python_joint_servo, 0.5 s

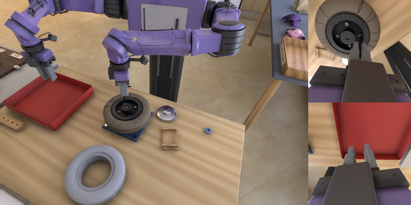R joints 115 86 69 112 -49 -115 63, 431 -420 171, 0 0 -100, 0 -100 0, 25. L joints 98 3 84 87 -50 -102 46, 425 -96 152, 0 0 -100, -93 -36 1, 8. Torso joints 712. Base. Camera 898 123 637, -67 -13 -73, -22 98 2
right.servo_j([2.010, 1.508, 1.209, 1.947, -0.855, -2.002, 1.095])
right.gripper.move(0.025)
left.servo_j([1.716, 0.056, 1.463, 1.525, -0.864, -1.778, 0.805])
left.gripper.move(0.008)
torso.move(0.712)
base.move(0.000, 0.000, 0.000)

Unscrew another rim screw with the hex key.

right.servo_j([2.011, 1.507, 1.211, 1.946, -0.852, -2.006, 1.097])
left.servo_j([1.489, 0.044, 1.687, 1.501, -0.966, -2.061, -0.444])
left.gripper.move(0.000)
